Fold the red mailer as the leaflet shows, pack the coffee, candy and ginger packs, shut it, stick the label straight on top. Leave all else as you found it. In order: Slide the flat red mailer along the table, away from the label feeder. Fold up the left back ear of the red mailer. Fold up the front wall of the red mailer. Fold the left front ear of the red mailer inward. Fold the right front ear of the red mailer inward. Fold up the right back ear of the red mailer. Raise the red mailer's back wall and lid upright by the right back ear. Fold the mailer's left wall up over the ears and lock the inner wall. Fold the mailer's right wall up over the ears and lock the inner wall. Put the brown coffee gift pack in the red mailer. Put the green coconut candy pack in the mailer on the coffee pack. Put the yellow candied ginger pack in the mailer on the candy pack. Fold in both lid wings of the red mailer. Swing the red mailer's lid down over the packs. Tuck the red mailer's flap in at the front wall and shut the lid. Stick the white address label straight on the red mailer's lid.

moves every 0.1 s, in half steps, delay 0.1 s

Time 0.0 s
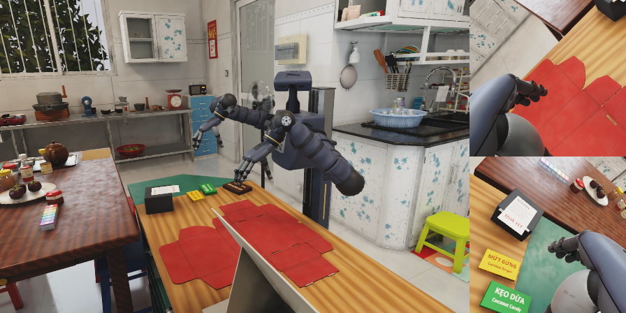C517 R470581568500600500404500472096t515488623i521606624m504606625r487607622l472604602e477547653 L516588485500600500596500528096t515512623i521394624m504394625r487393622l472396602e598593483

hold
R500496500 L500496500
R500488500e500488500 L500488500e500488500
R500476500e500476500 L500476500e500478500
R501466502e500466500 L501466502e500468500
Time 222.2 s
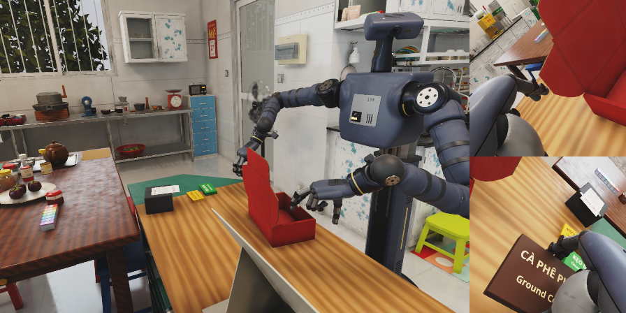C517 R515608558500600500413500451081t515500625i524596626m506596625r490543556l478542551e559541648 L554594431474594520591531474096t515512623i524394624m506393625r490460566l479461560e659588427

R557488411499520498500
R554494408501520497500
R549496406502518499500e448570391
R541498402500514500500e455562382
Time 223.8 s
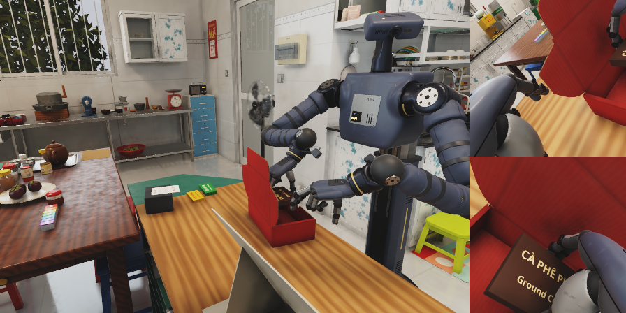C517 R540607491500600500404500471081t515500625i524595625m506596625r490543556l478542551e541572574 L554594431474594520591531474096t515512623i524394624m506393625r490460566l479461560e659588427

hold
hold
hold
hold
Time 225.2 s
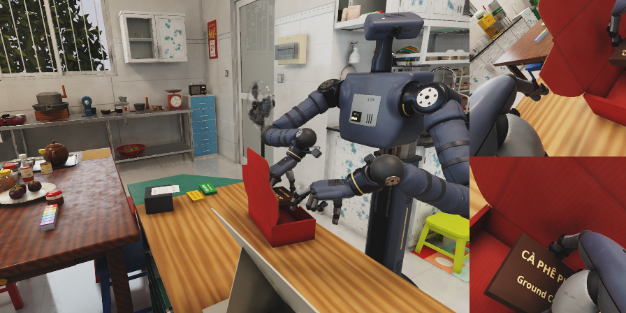C517 R540607490500600500404500471081t515500625i523596626m506596625r490543556l478542551e541572575 L554594431474594520591531474096t515512623i524394624m506393625r490460566l479461560e659588427

hold
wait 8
R502536493
R501572485
R501582485
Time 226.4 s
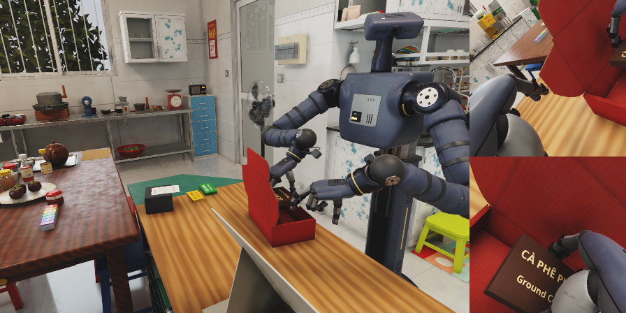C517 R540609490500600500404500471081t515500625i523596626m506596625r490543556l478542551e542573575 L554594431474594520591531474096t515512623i524394624m506393625r490460566l479461560e659588427

R500572487
R500560494e513516500
R499546498e507510502
R498536501
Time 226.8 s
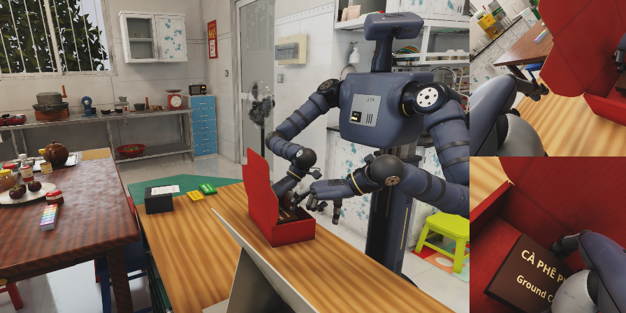C517 R540625487500600500404500471081t515500625i523596626m506596625r490543556l478542551e546578574 L554594431474594520591531474096t515512623i524394624m506393625r490460566l479461560e659588427

R498530501
R498518501
Rt499510501i500495501
Rt499508501i500496501m500496500
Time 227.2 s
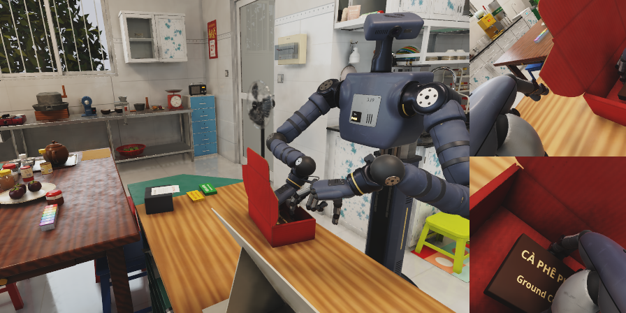C517 R539632487500600500404500471081t515500625i523596626m506596625r490543556l478542551e548580574 L554594431474594520591531474096t515512623i524394624m506393625r490460566l479461560e659588427

Rt499506500i500497500m500497500
R500500500t500502500i500499500m500499500
Rt501499500i500502500m500501500
Rt501498500i500503500m500503500
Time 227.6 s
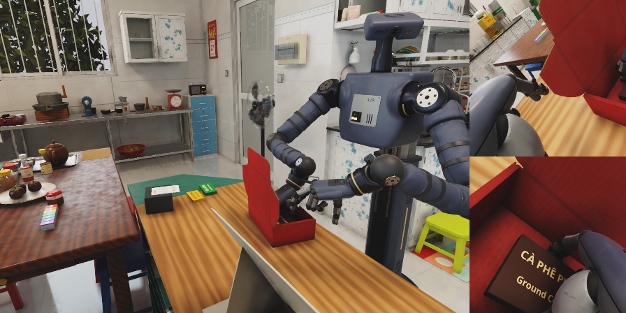C517 R539632487500600500404500471082t515499625i523596626m506596625r490543556l478542551e548580574 L554594431474594520591531474096t515512623i524394624m506393625r490460566l479461560e659588427

Rt501497500i500503500m500504500
hold
Rt500497500r500499502l500499501
Rt500497500i500501500m500501500r500498506l501498506
Rm500501500r500499504l500499504
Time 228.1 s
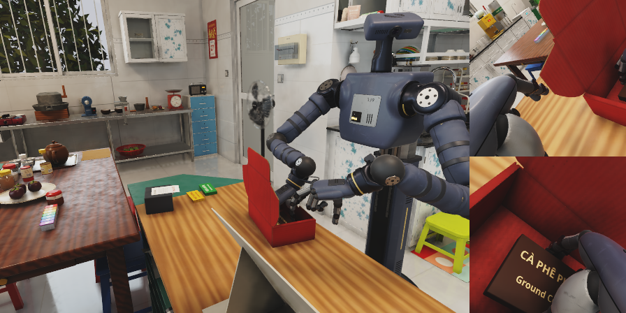C517 R539632487500600500404500471090t516495625i523600626m506600625r490543556l478541551e548580574 L554594431474594520591531474096t515512623i524394624m506393625r490460566l479461560e659588427

Rr500497504l501499503
Rr500498504l501498503
Rl501498503
hold
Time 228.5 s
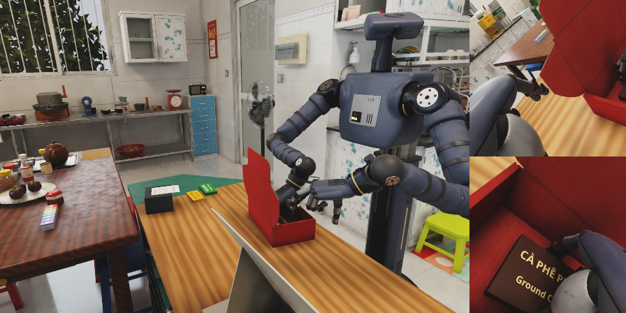C517 R539632487500600500404500471093t515493624i524601625m506601625r490540562l479539556e548580574 L554594431474594520591531474096t515512623i524394624m506393625r490460566l479461560e659588427

Rr500500502l500500501
Rl500501501
Rr500501501
R502472499r500501501l500501501
R503432501
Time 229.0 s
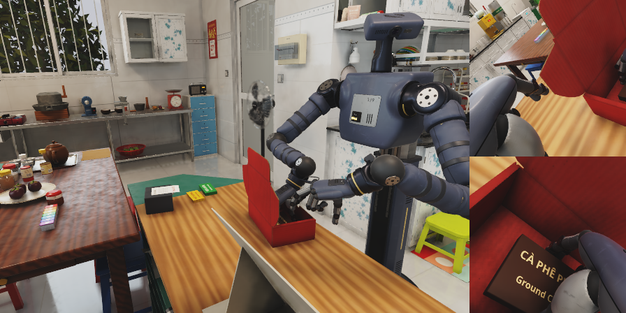C517 R539632487500600500404500471093t515493624i524601625m506601625r490540566l479539559e548580574 L554594431474594520591531474096t515512623i524394624m506393625r490460566l479461560e659588427

R502410506e476468498
R502412510e476466498
R499428532e478472521
R496446565
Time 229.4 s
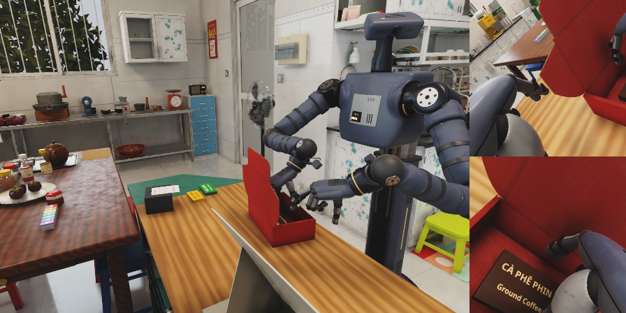C517 R540614489500600499404500471093t516493624i524601625m506601625r490540566l478539559e544575574 L554594431474594520591531474096t515512623i524394624m506393625r490460566l479461560e659587427

R489462591
R482476602
R478488604
R478494602e504470611
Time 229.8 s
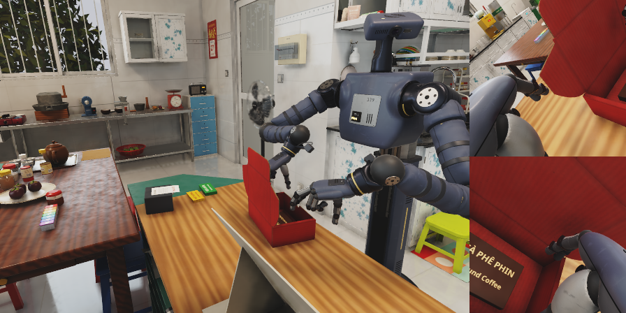C517 R537606508500600499404500471093t516493624i524601626m506601625r490540566l478539559e541571590 L554594431474594520591531474096t515512623i524394624m506393625r490460566l479461560e659588427

R474496599e511462611
R472498598502498499500m500499500e520460612
R464502594t500503501i500499500e526456606
R451504586500496500500t500508502i500496501m500496500r500500498l501500499e530450600
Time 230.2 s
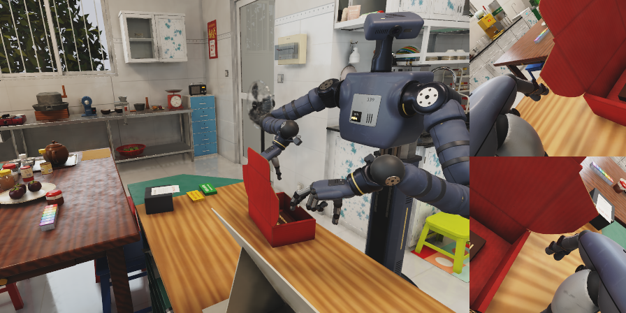C517 R531606530500600500405500470093t516493625i524601626m506600625r490540566l478539559e543564615 L554594431474594520591531474096t515512623i524394624m506393625r490460566l479461560e659587427

R436508576t500502500i500499500m500499500r500500499l501500500e531448585
R425510570500496500500t500504500i500498500m500498500r500500499l500500499
R418510562500496500500t499499499m500499500r500500501l500500501
R412512558500496500500m500497500
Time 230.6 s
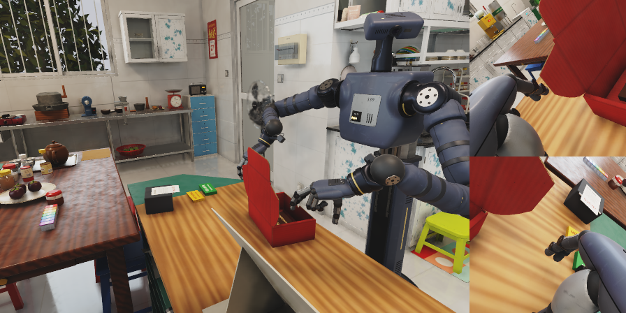C517 R517607546500600500405500467085t516498625i523598626m506598625r490540565l479539559e549553633 L554594431474594520591531474096t515512623i524394624m506393625r490460566l479461560e659587427

R408512551t500504501i500497501m500494500r500500498l500500499
R406512547500498500500t500499500i500501500m500499500r499500500l500500501
R408514546500496500500t500504500i500498500m500499500r500500499l500500499
R408514544t500496499i500503499m500499500r500500501l500500501
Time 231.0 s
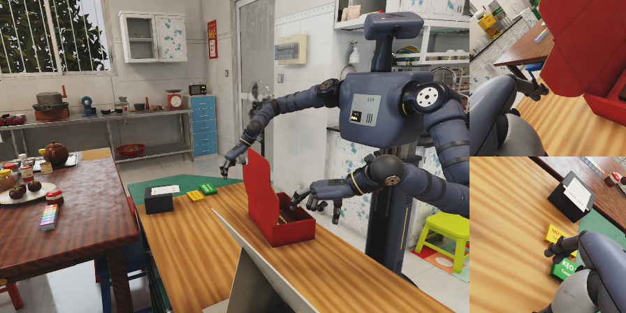C517 R497610557501600500406501465081t515499626i523597626m506594625r490540565l478539559e552548638 L554594431474594520591531474096t515512623i524394624m506393625r490460566l479461560e659587427

R408514544499498503500t500501500i501500500m500496500l500500499
R408512544499496503500t500500499i500498499m500498500r500500501l500500501
R409512548i500496500
R410512552500498500500t500502499i500496500
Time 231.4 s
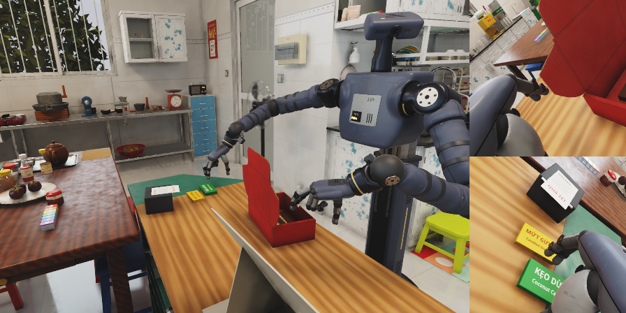C517 R477613567500600500407500463079t515500625i524595626m506592625r490540566l478539559e551548637 L554594431474594520591531474096t515512623i524394624m506393625r490460566l479461560e659587427

R435510539500498500500t500502500i500499500m500499500l501500500e485500482
R471504519t500507501i500497501m500496500r500500498l501500498
Rt499500500i500499500m500501500r500500501l501500500
R503498501501500502500t500499500m500501500r500500501
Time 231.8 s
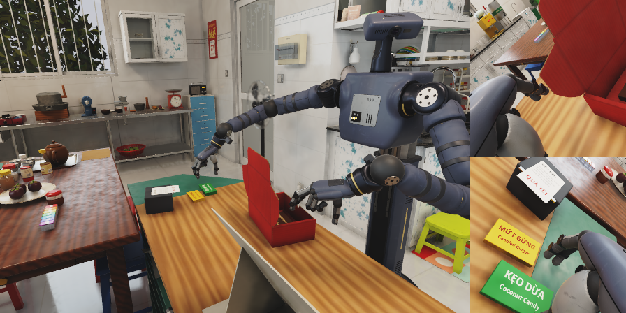C517 R465615573501600499408500462072t515504625i524592626m506590625r490540565l479539559e548549633 L554594431474594520591531474096t515512623i524394624m506393625r490460566l479461560e659588427

Rr500500501l500500501
Rm500501500
Rt500499500
hold
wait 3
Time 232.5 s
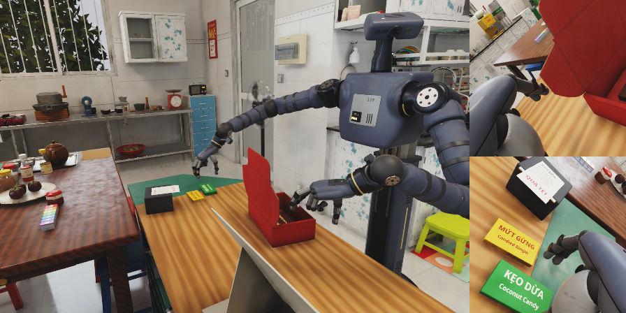C517 R466615573500600500408500462076t515501625i524592626m506592625r490540566l479539560e548549633 L554594431474594520591531474096t515512623i524394624m506393625r490460566l479461560e659588427

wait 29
R501534502i500501500
R502566506t500504500i500498500m500497500r500500499l500500499
R502574506t500501500i500499500m500498500r499500500l501500500
R501560504t500503500r500500499l500500499
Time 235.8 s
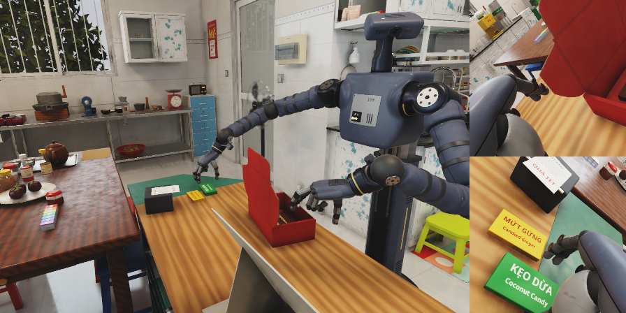C517 R466624574500600500408500462074t515503625i524591626m506591625r490540566l479539559e548551632 L554594431474594520591531474096t515512623i524394624m506393625r490460566l479461560e659588427

R501546502t500500499i500499500r500500501l500500501
R500530500t500503500m500498500r501500500l500500499
R500516500t500499500m500499500l500500501
Rm500500499
